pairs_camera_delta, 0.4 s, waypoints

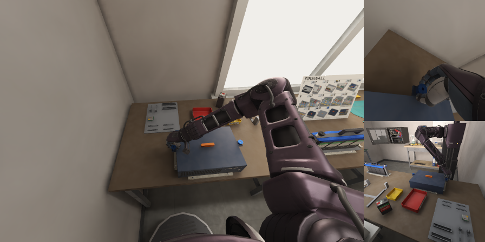R -41 133 639, 0 66 75, -92 -28 25, 18, tips 11 24 104, 20 55 105, 5 54 106, -8 35 48, -18 35 43. Base. Head -12 48. Camera 667, 0 -67 -74

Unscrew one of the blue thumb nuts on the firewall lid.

position x=+0 y=+1 z=+0 rotation rx=-0.6 ry=+7.6 rz=+8.6 grip=+1 thumb thumb_x=+0 thumb_y=-2 thumb_z=+0 index index_x=+0 index_y=+1 index_z=+0 middle middle_x=+0 middle_y=+1 middle_z=+0 ring ring_x=+0 ring_y=+0 ring_z=+0 little little_x=+0 little_y=+0 little_z=+0 | base forward=+0 left=+0 turn_left=+0.0
